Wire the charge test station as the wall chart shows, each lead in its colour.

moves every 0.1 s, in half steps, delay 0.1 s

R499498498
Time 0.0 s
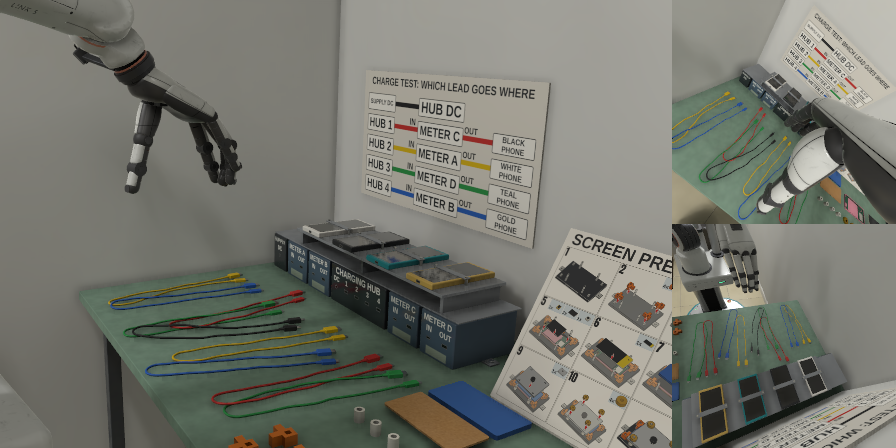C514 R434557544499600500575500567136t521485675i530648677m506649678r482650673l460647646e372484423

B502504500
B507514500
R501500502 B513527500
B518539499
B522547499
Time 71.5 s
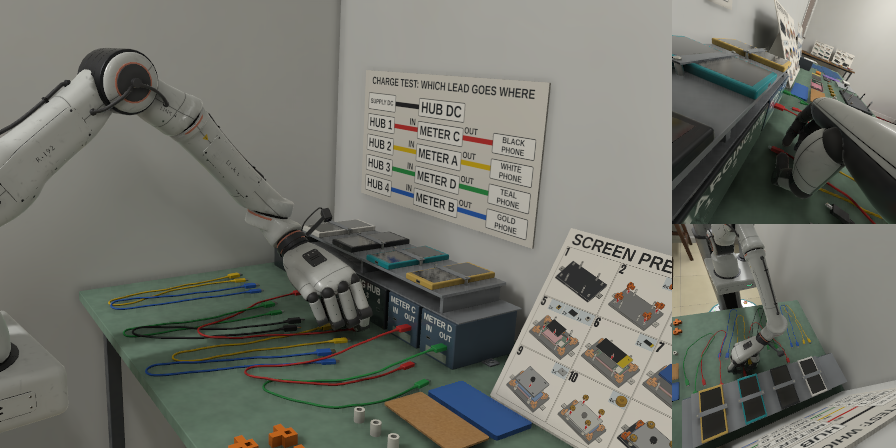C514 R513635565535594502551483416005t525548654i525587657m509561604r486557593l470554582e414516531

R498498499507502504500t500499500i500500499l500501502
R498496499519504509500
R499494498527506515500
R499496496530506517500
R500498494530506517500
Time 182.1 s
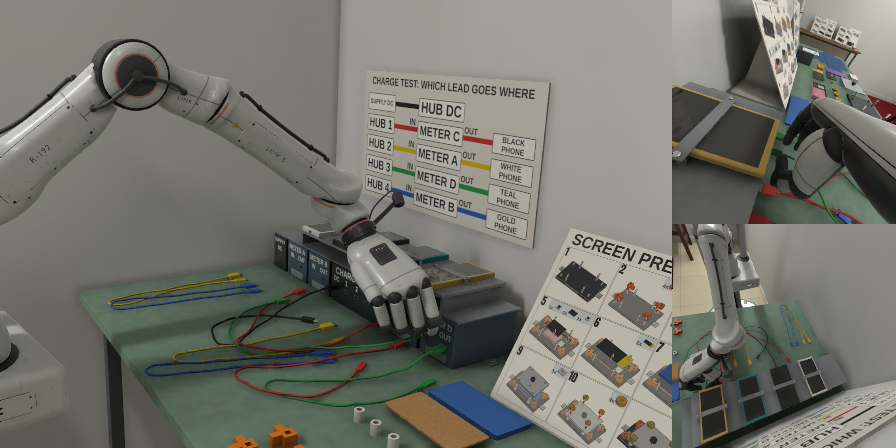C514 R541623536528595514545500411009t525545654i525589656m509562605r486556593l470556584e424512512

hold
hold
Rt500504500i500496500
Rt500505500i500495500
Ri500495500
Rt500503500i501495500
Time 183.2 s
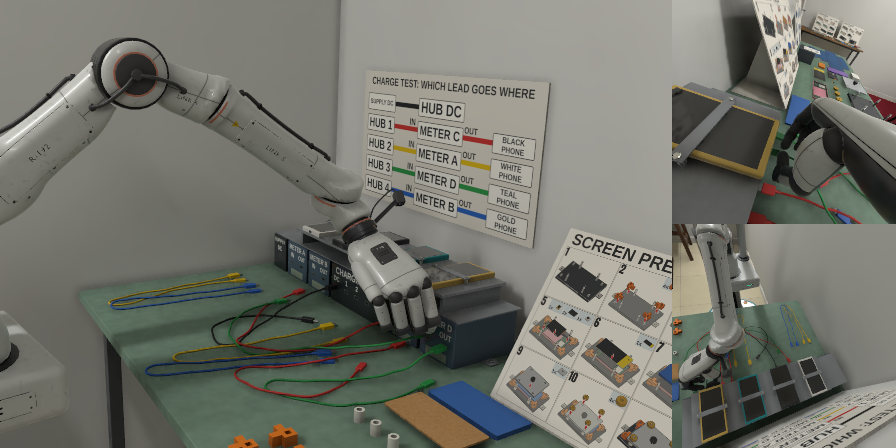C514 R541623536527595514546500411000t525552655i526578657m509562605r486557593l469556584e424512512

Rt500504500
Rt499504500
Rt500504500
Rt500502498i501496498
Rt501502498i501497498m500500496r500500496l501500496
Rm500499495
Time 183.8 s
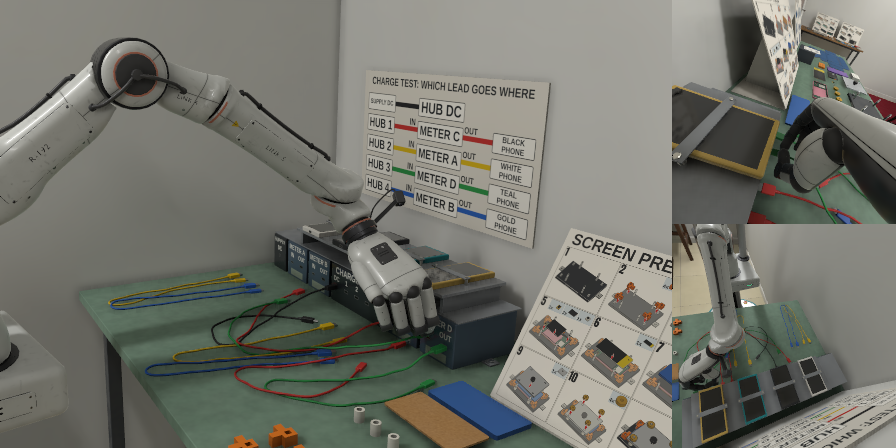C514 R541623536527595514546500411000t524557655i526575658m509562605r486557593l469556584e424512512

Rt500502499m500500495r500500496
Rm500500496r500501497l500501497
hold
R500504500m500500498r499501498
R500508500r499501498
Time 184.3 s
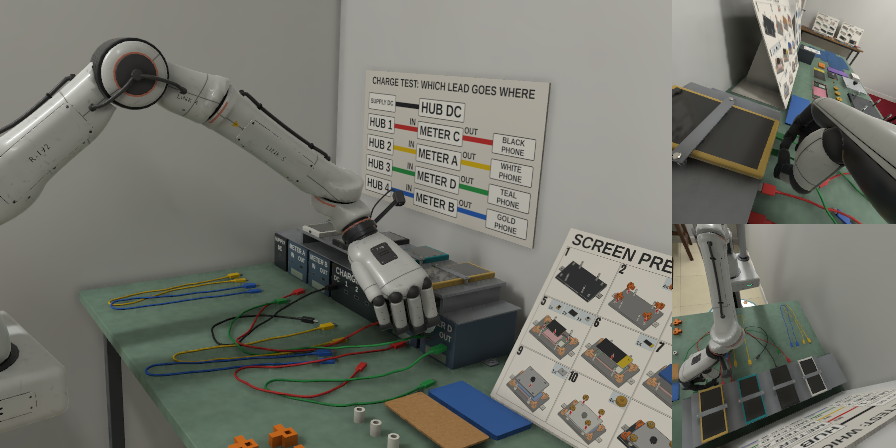C514 R541623536527595514546500411000t524557654i527574657m509562598r486557588l470557579e424512512

R500510500
R500506500t500501499
Rt500503499i500497499r500501500
Rt501510496i501490495
Rt503517492i503484491m500501498r500501498l501500498
Rt503518491i504483490m500500496r500501496l501501497
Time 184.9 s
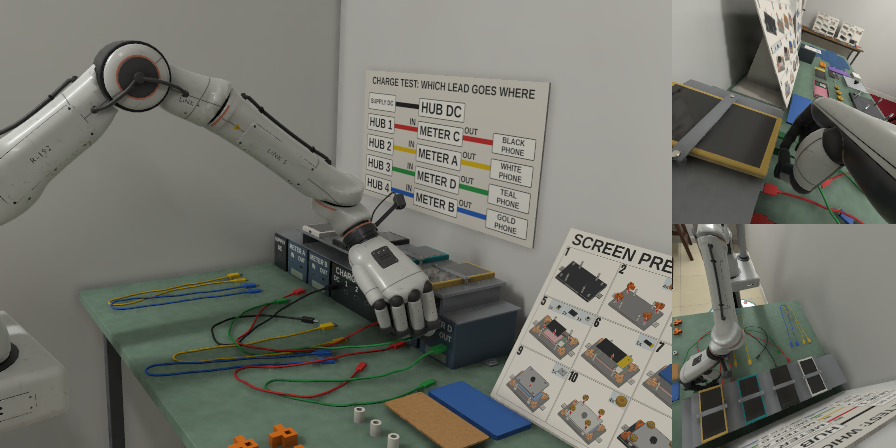C514 R541625536528595514546500411000t524557654i527573656m510562597r486559586l469557578e425513512

R498504499t503517491m500500496l501501497
R498508499m500500496r500501496l500501497
R498512499m500501497l500501497
Rm500501497r499501497
Rr499502498
hold
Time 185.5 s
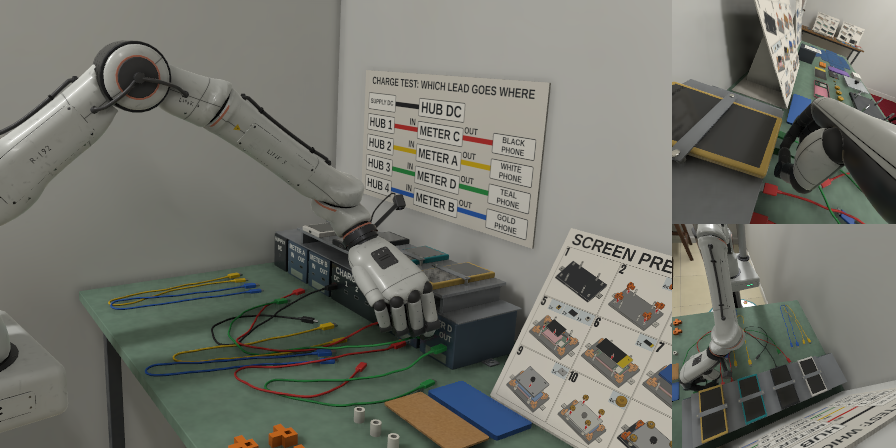C514 R541625536528595514546500411000t524558653i527572655m510563590r486560580l469559573e425513512

hold
R498516501m499501499
R496520501
R496524501
R496528501
R496530501
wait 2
R494528500
R491528498
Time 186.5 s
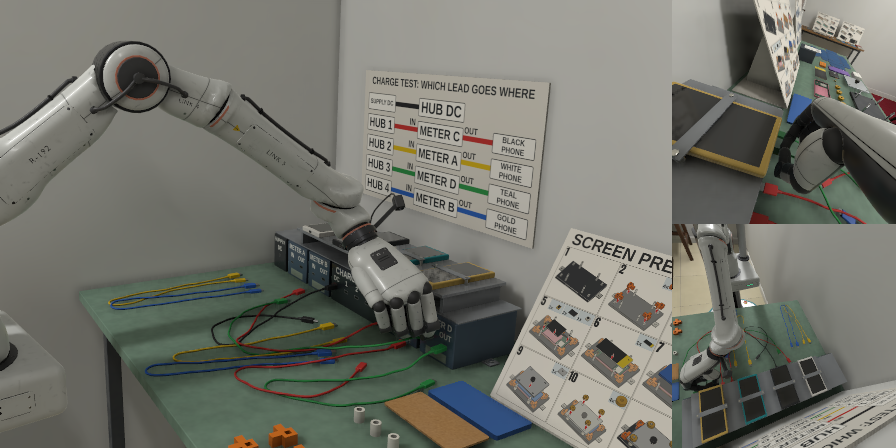C514 R541625536529595514546500411000t524558652i527572655m509564589r485561579l469559572e425513512

hold
R491528498
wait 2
R489528497
R486528496
hold
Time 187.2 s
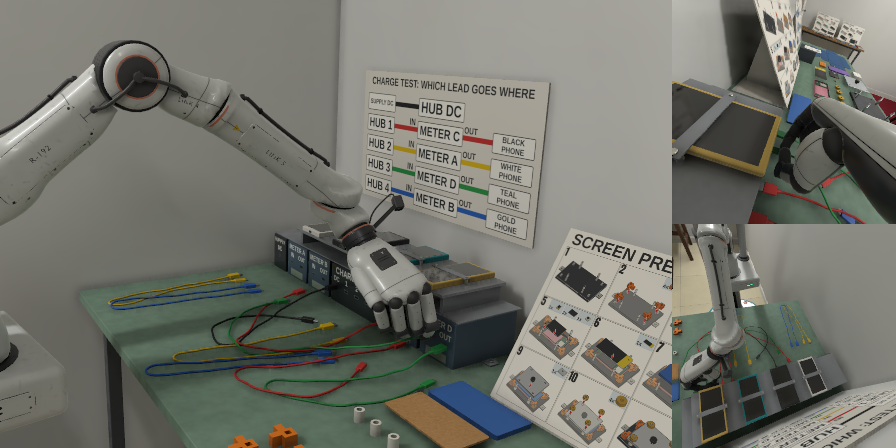C514 R541625536529595514546500411000t524558652i527572655m509564589r485561579l469559572e425513512

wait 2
R493520496
R495512495
R497506497
R499500496
R499496496
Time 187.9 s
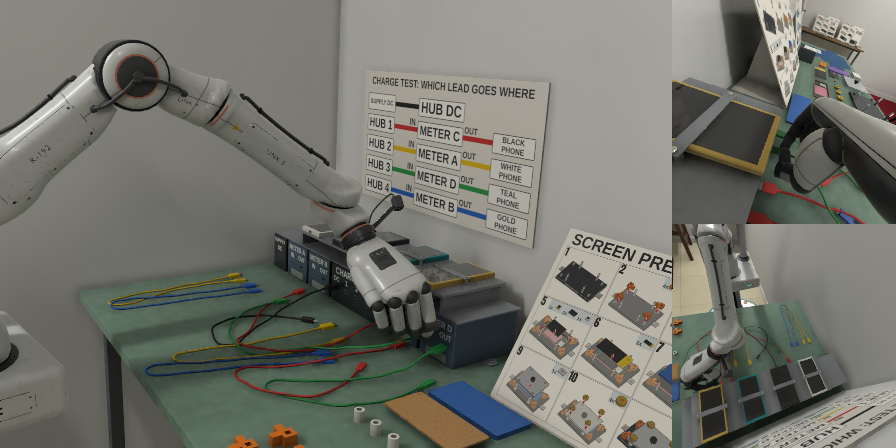C514 R541625536528595514546500411000t524558653i527572655m509564589r485561579l469559572e425513512

R499492498i503485491
Rt502509495i502492494m500500503r500499502l501499502
Rt501497500i500505499m500498509r500499506l501499505
Rt500488501i498514500m500496512r501495510l502496508
Rt500487502i498514501m500498511r500497511l501497509
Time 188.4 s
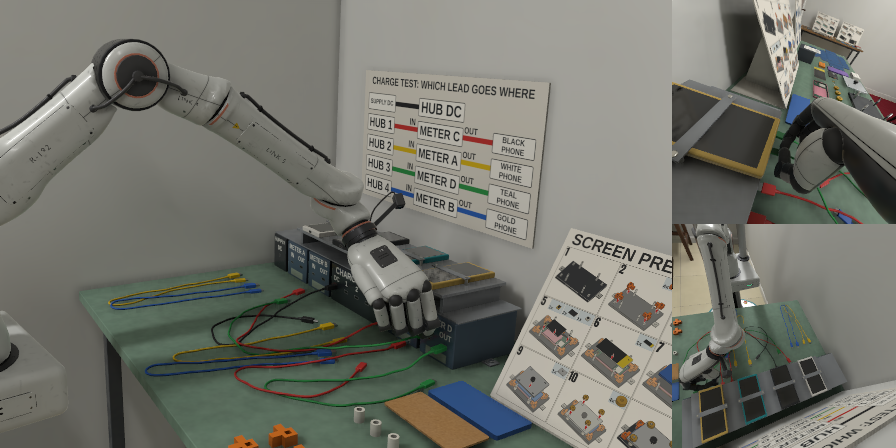C514 R541624536527595514546500411000t524558653i527574655m509563592r485560582l469558575e425513512

Rm500500507
Rm500500503r500500503l500500504
Rt500499500m500501503r500500502
hold
hold
hold
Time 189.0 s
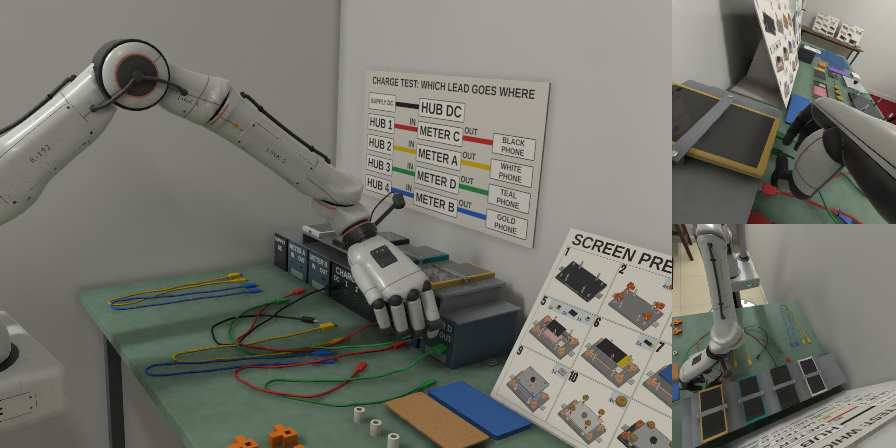C514 R541624536527595514546500411009t524545654i525588656m509562605r486557594l470555585e425513512

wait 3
R504506505495504497500
R507514510490506494500
R505518511493504496500
R504516505497502497500
hold
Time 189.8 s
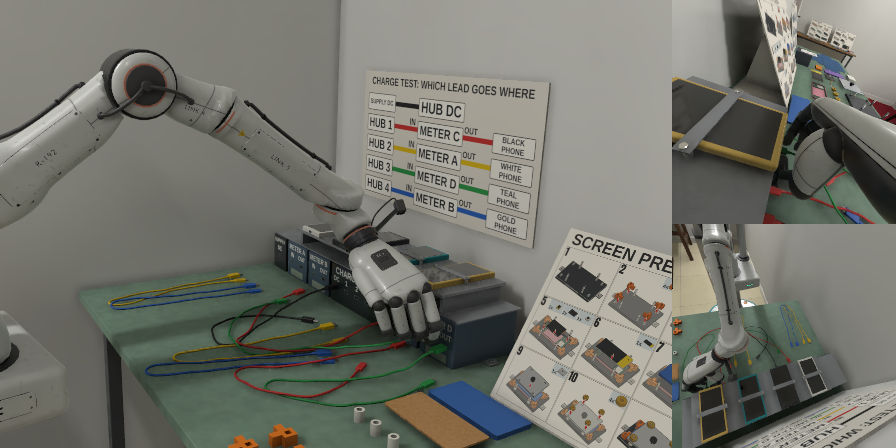C514 R542627537530595509543495410009t524545654i525588656m509562606r486557594l470555585e427517515

hold
R498498499
hold
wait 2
Rt500506500i500495500
hold
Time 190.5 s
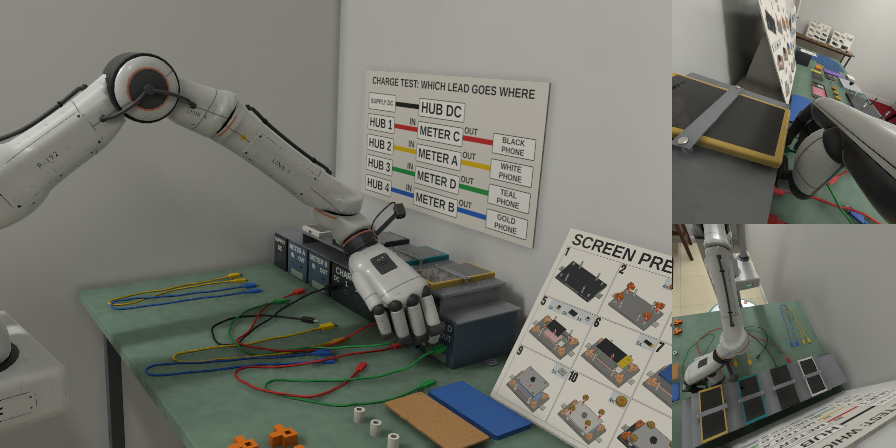C514 R542628537531595508543494410009t524545654i525588656m509562606r486557594l470555585e427517516

Ri500495500
Rt500502500i500495500
Rt500502500i501495500
Rt500498500i500499500
Rt501504497i501494496m500500498r500501498l500500498
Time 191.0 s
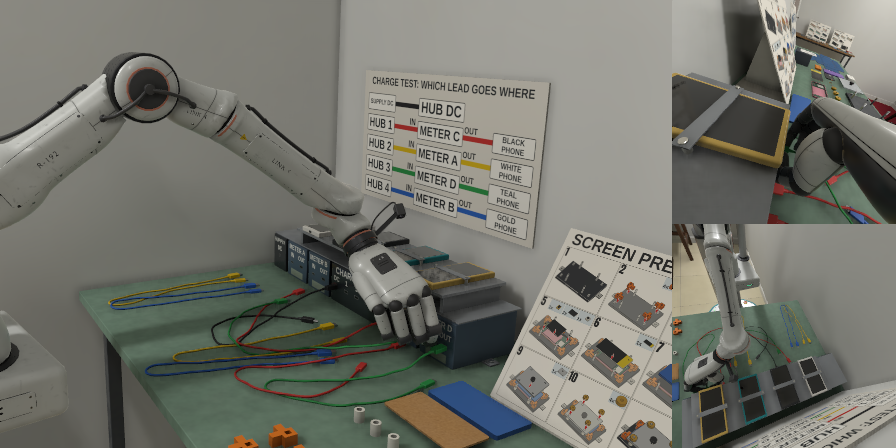C514 R542628537531595508542494410000t524551655i526582657m509562606r486557594l470555585e427517516

Rt501512494i502488493m500499495r500500496l501500496
Rt502517492i503483490r500500496l501501496
Rm500500495r500500496l501501496
Rt502516492i503483491m500500495r500500496l501501496
Rr500501496
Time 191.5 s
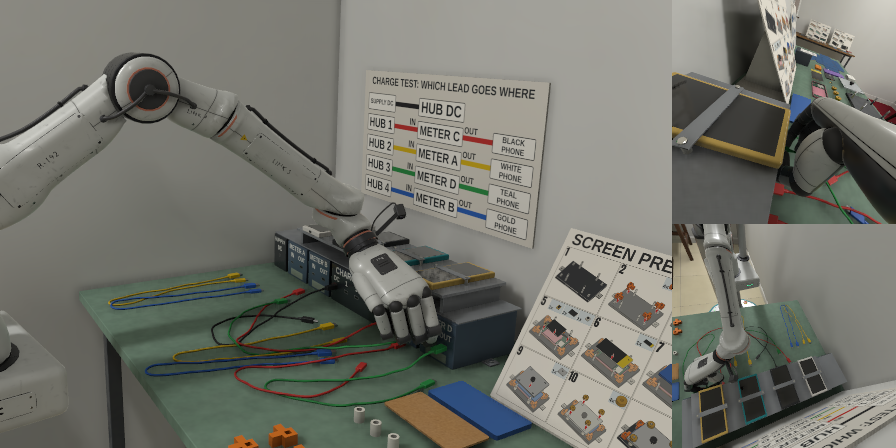C514 R543628537531595508543494410000t524553653i526580656m509562599r486557589l470556580e427517516

Rm500500496r500501496l500501497
Rm500500496r500501496l500501497
hold
Rt503516493m500500496r500501496l500501497
hold
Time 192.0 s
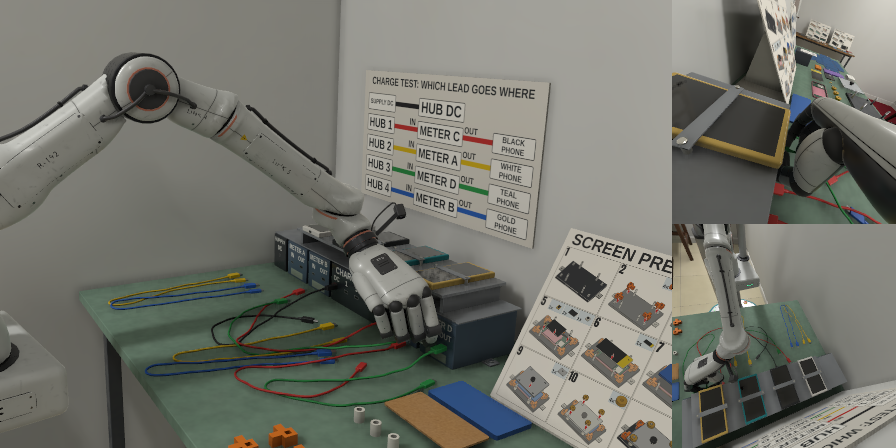C514 R543628537531595508542494410000t524553653i526580656m509562593r486558583l470558575e427517516

Rm500501497r499502498l500501498
hold
R495496497m500502498r499502499l500501499
R493496496
hold
hold
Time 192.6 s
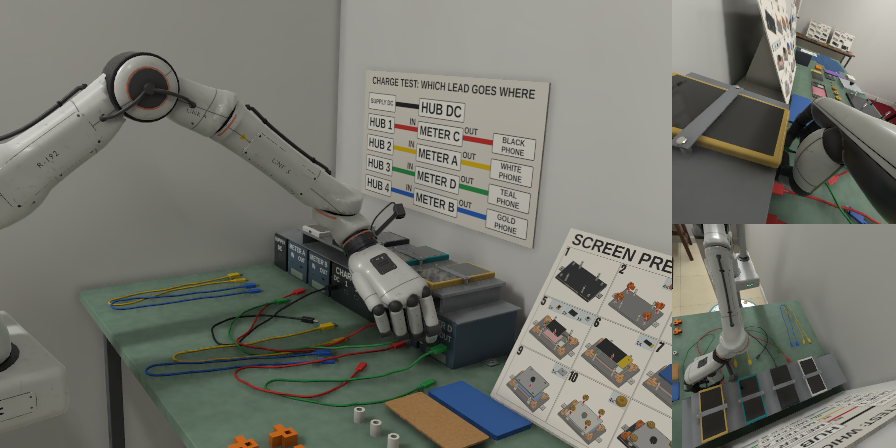C514 R542628537531595508543494410000t525553654i526580656m509564589r485560580l469559572e427517515

R493498496
R491498496
hold
hold
R490498494
hold
R490498494
hold
hold
R488498495
R488498493
hold
hold
R488498493
R486498494
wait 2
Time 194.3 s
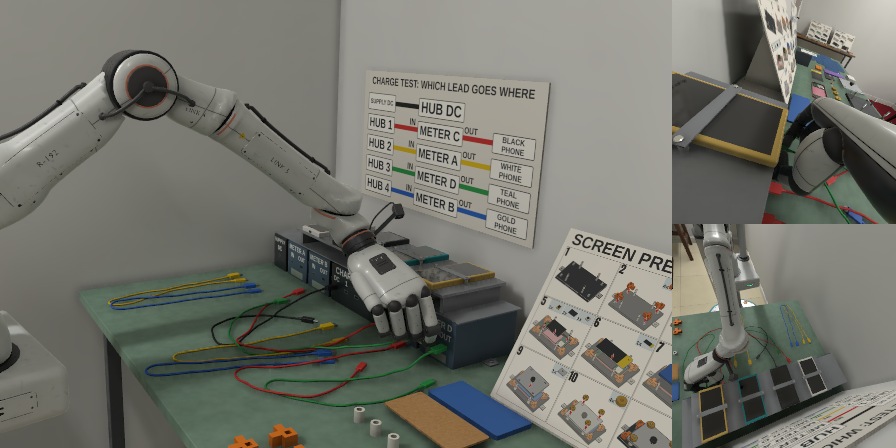C514 R542628537530595508543494410000t527553654i526580657m509564589r485560580l469560572e426516515

R486498494
R485498492
hold
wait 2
R493498496
R498496499t500513494i503487493
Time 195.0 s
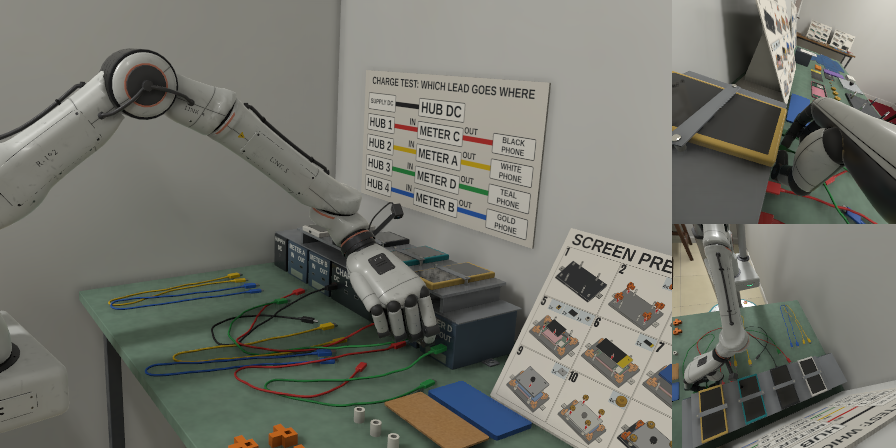C514 R541628537530595508543494410000t527553654i526580657m509564589r485560580l469560572e426516515

Rt500504498i501495498
Rt501499500i499500500
Rt500499500i499501500
Rt500498499i499502499
Rt500498499i500502499
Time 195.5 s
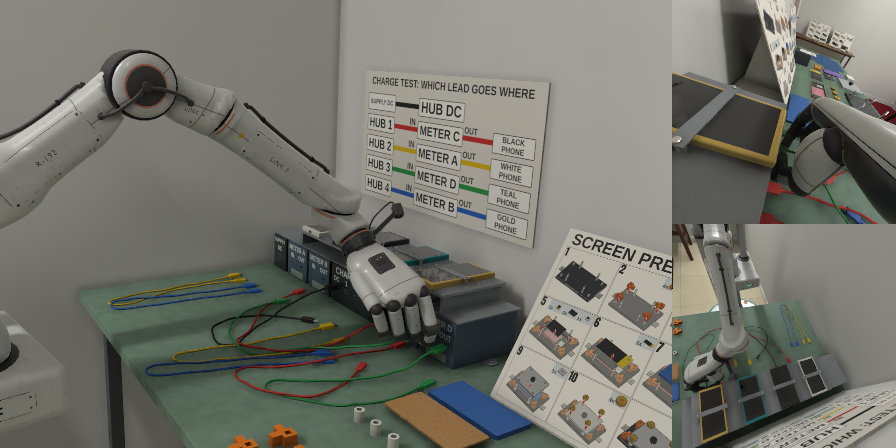C514 R541628537530595508543494410001t527551655i526582658m509564589r485560580l469560572e426516515

Rt500496500i500505499m500499503r500499502l500499502
Rt499497500i500504499m500499508r500498506
Rt498498500i499503500m500499508r500499505l501497507
Ri499500500m500500509r500498510l501499504
Rm499500508l501498507
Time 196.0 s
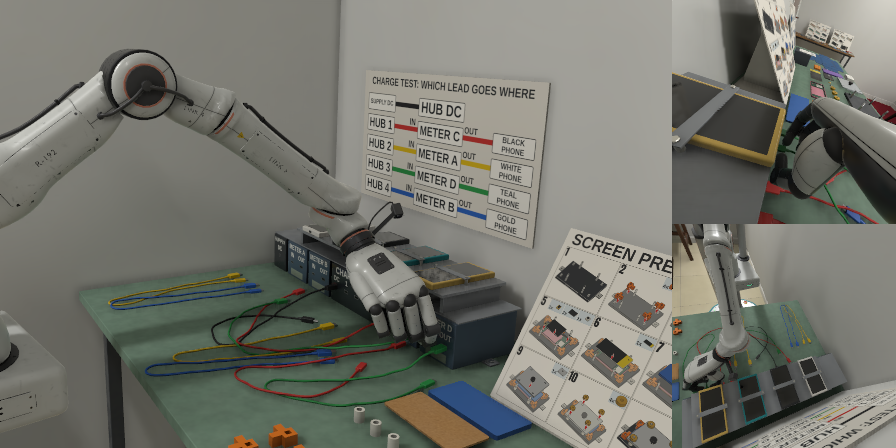C514 R541628537531595508543494410007t526547654i525587656m509563596r486559585l469558575e426516515

Rm500500503r500499507l501499506
Rm500500503l501498504
Rm500500503l501500502
Rl501500501
hold
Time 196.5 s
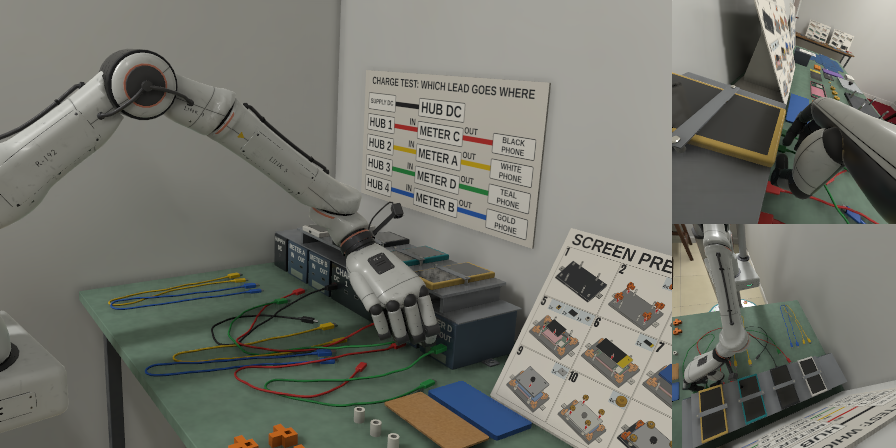C514 R541628537531595508543494410007t525546654i525587656m509562604r486557594l470555583e426516515

R493500496m500500501l500500501
R487500491500498500500
R487500489
R487500491
hold
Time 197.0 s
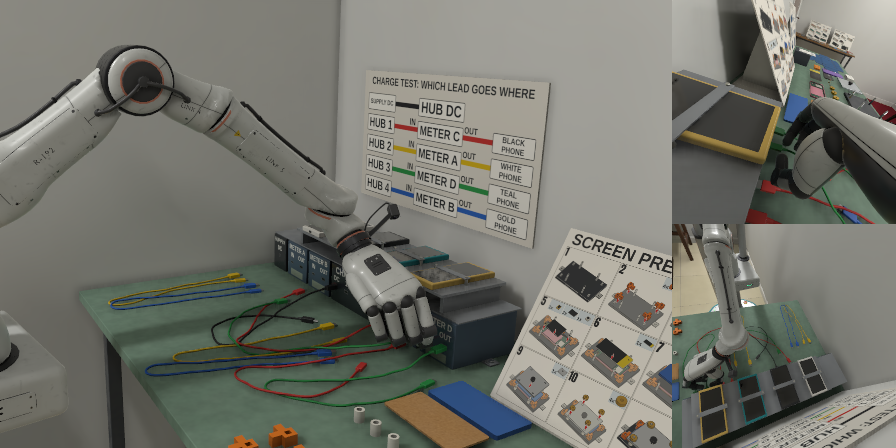C514 R539628535531595509543494410007t525546654i525587656m509562605r486557594l470556584e425514514

hold
hold
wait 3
Rt499505500i500495500
hold
Ri501495500
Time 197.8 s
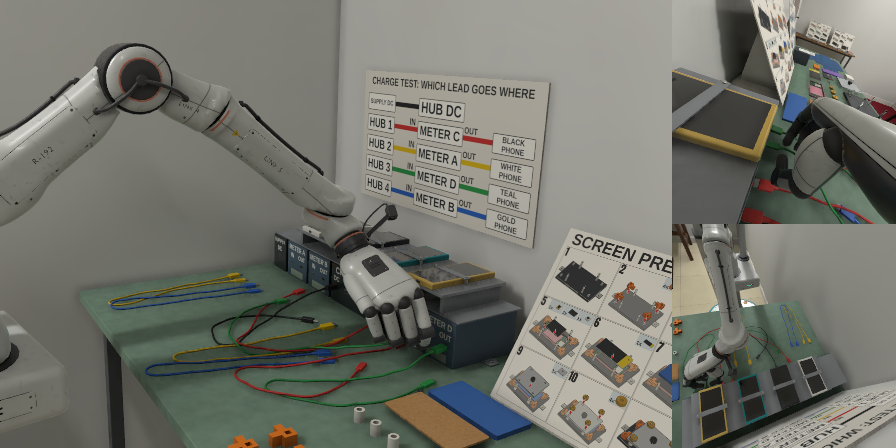C514 R539628535530595508543494410003t524549654i525585657m509562605r486557594l470556584e425514514

Rt500503500i501495500
Ri500495500
Rt500503500i500495500
Rt500503500i500495500
Rt500504501i501495500
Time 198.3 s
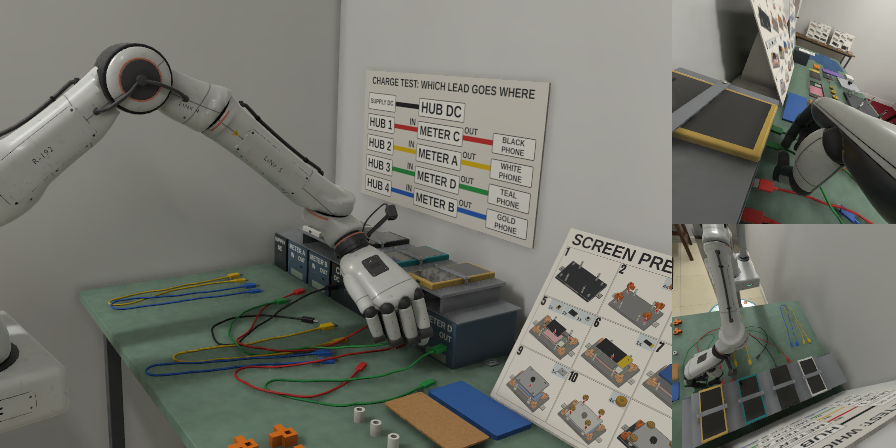C514 R539628535530595508543494410000t524553654i526578657m509562605r486557594l470556584e425514514

Rt500504500i501495499
Rt500505500i501494499
Rt500503498i500495497
Rt501510494i502489493m500500497r500500497l501500497
Rt503517490i504482489m500499495r500500496l501501496
Rt503519489i504481488r500500496
Rt502519490m500500495r500500496l501501496
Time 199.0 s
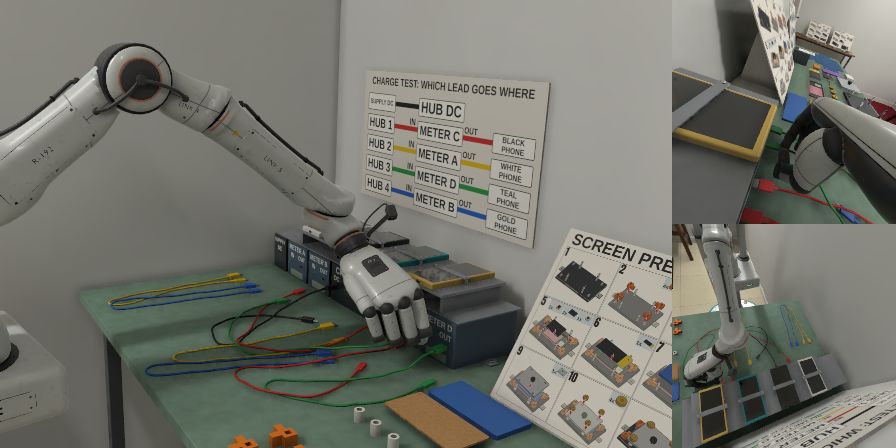C514 R539628535530595508543494410000t525556654i526575656m509562602r486557591l470556582e425514514

Rm500500495r500500496
Rt501516492i503484490r500501496l501501497
Rm500500496r500501496l500501497
Rm500500496r500501496l500501497
Rm500500496r500501496l500501497
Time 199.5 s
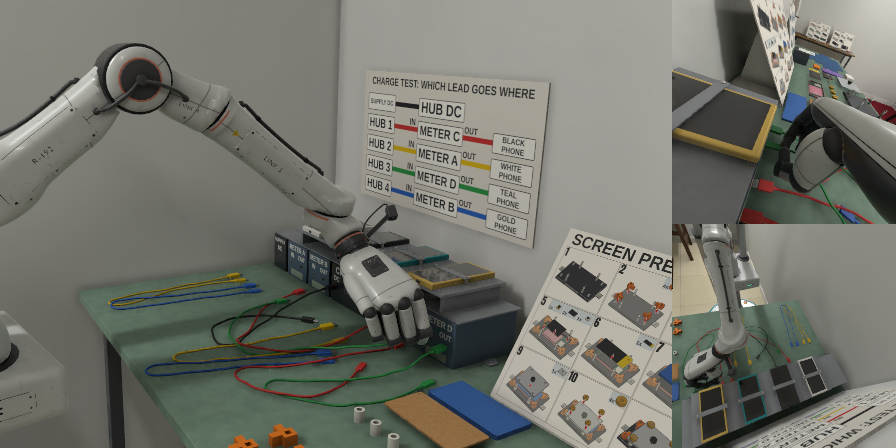C514 R539629535530595509543494410000t526559653i527573656m509562595r486558585l470558576e425514514

Rm500501496r500501496l500501497
R498498499
R493498498m500502498r499502498
R493496498
Rr499502499
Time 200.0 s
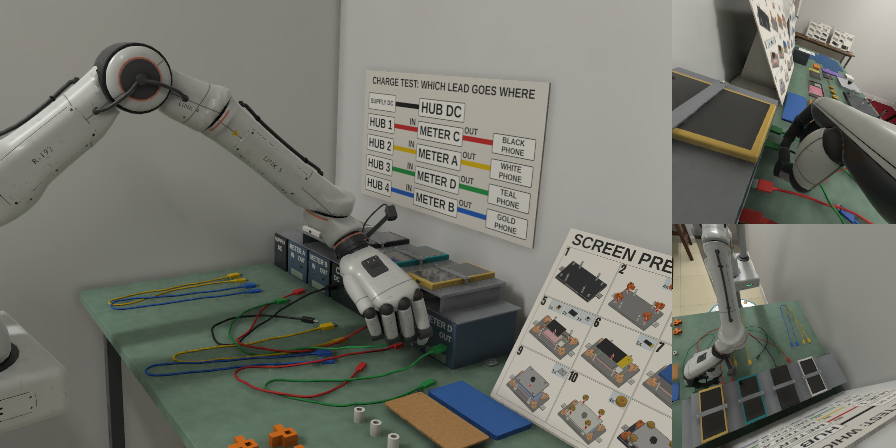C514 R538629534531595509543494410000t526559653i527574656m509563590r486559580l469559573e425514514

hold
hold
R493498498r500501499
R491498496
hold
hold
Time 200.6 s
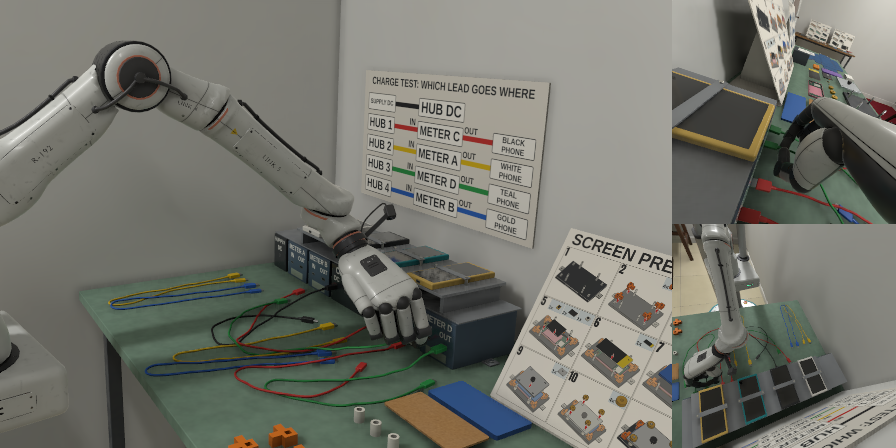C514 R538628534530595509543494410000t526559654i527574656m509564589r486561579l469559572e424513514

R492500494
R490500494
R490500494
Ri503483489
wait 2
R490500493
R488500493
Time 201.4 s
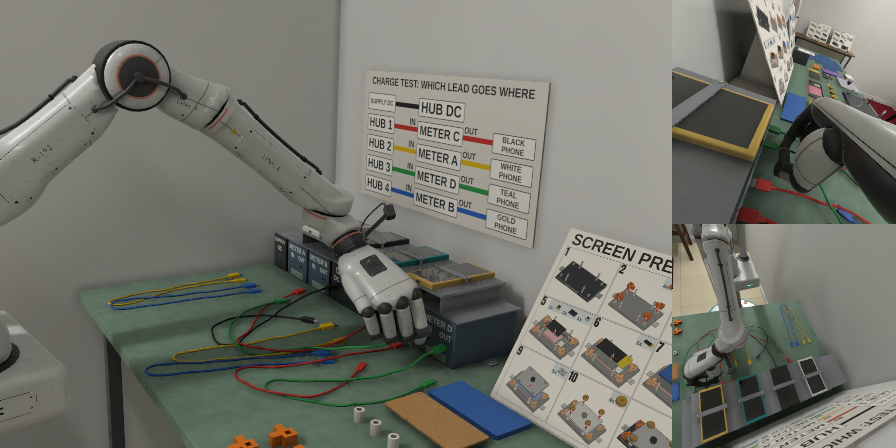C514 R538628534530595509543494410000t525559654i527573656m509564589r486561579l469559572e424513514

R488500493
hold
hold
R487500491500500500500
R485500492
R485502492
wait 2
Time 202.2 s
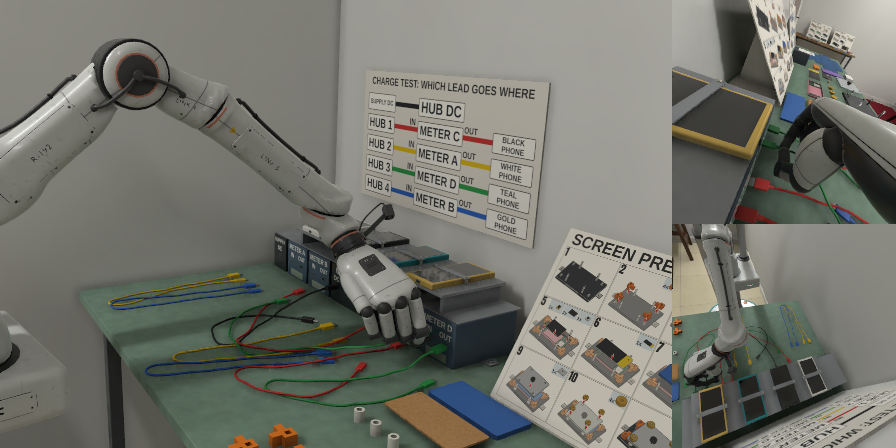C514 R537628534530595508544494410000t525559654i527573656m509564589r486561579l469559572e424512513

R487500491
hold
hold
R485502490
R482502488
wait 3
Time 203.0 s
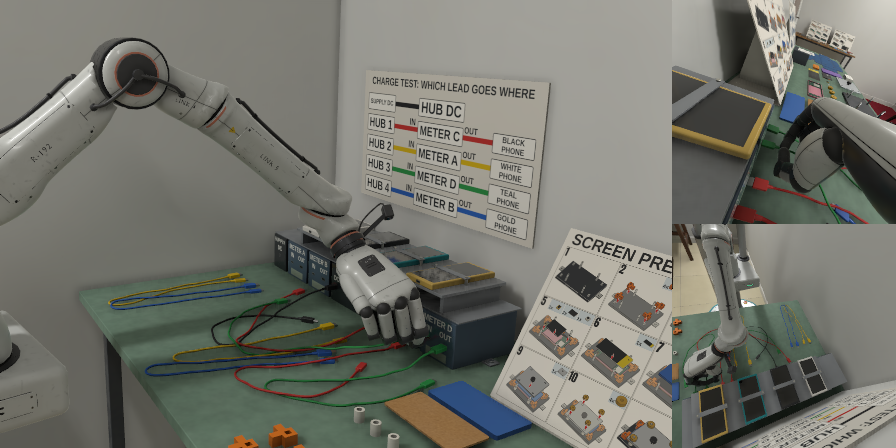C514 R537628534530595508544494410000t525558654i527573656m509564589r486561579l469559572e423512513

R482502488
R480500487
hold
R482502488
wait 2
R482502488
R480502487
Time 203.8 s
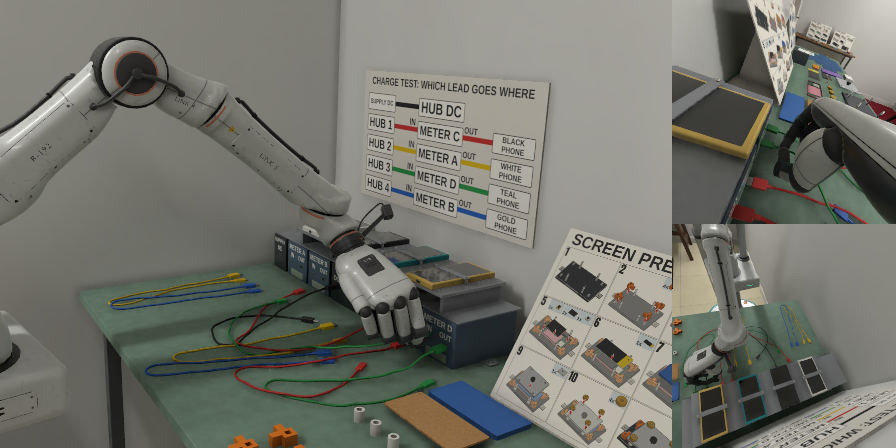C514 R536628533530595508544494410000t526558654i527573657m509564589r486561579l469559572e423512513

R480502487
R480502487
hold
hold
hold
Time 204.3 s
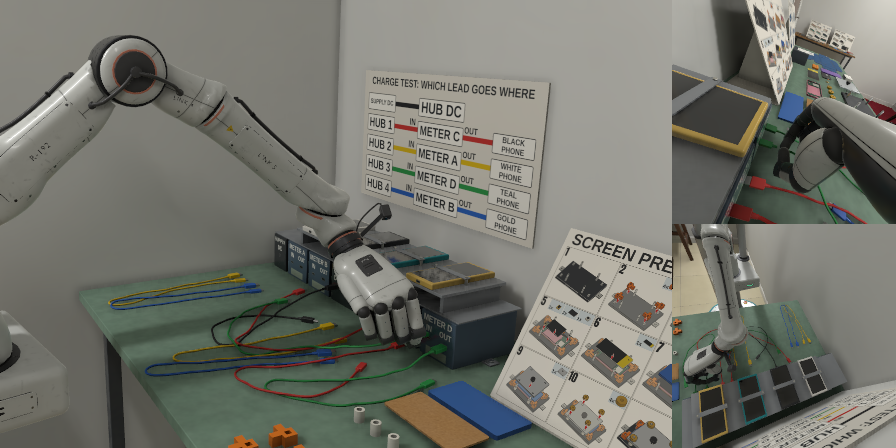C514 R536628533530595508544494410000t526558654i527573657m509564589r486561579l469559572e423511513

R480502487
R479502485
hold
R484502488
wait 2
R489502491
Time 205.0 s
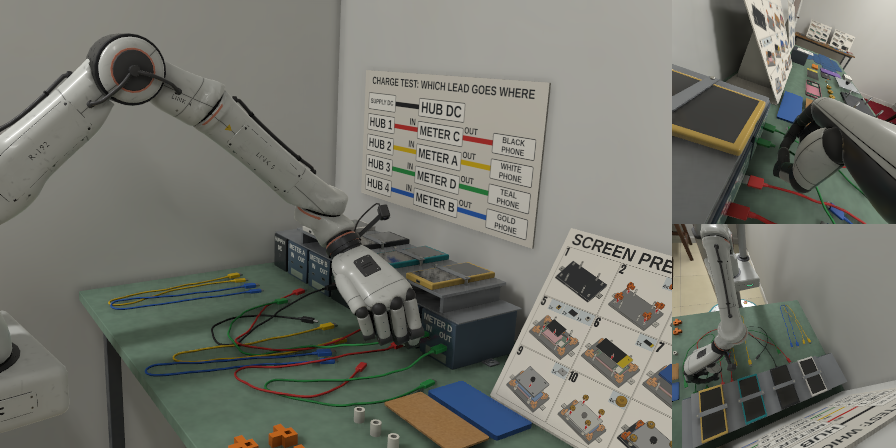C514 R535628533530595508544494410000t526558654i527574657m509564589r486561579l469559572e422511512

R492502494
R495500495
R497498497
R499498498
R500500500t501517491
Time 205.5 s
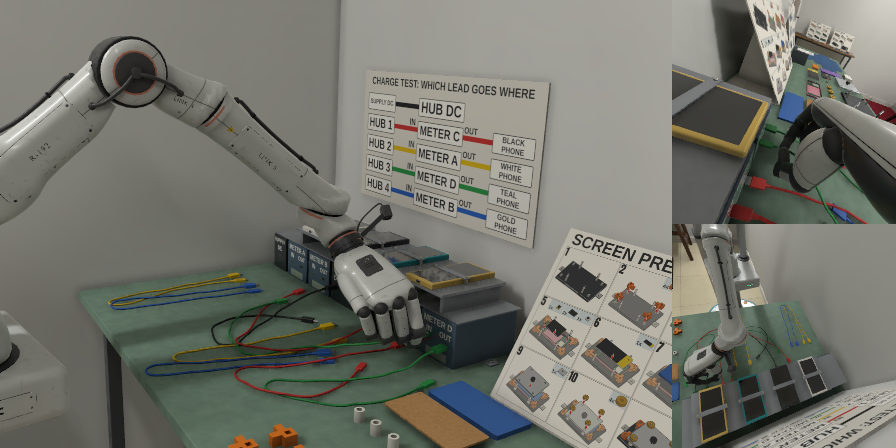C514 R536628533530595508544494410000t526558654i527574657m509564589r486561579l469559572e423512513

hold
hold
hold
R498498499500500500500
hold
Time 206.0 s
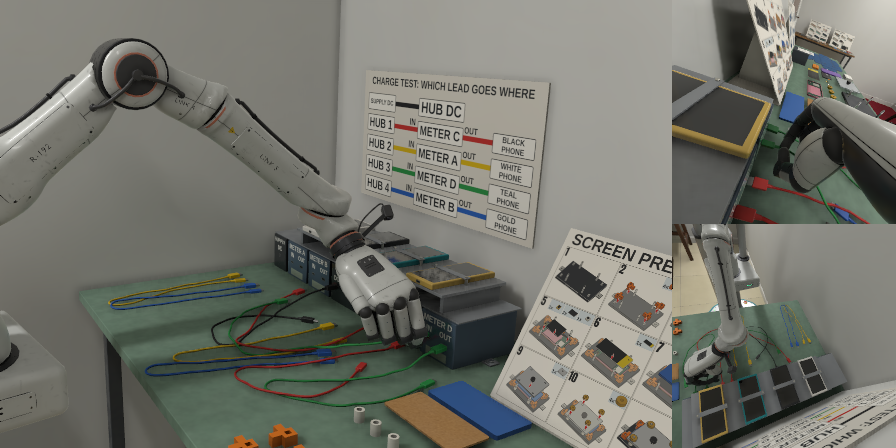C514 R536628534530595508544494410000t526558654i527574657m510564589r486561579l469559572e424512513

R498498499
hold
R498498499
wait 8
Rt501511494i503488492m500500503r500499502l501499502
Rt499499498i500501497m500496506r500496505l502496504
Rt498490500i498511499m499499509r500497511l501498507
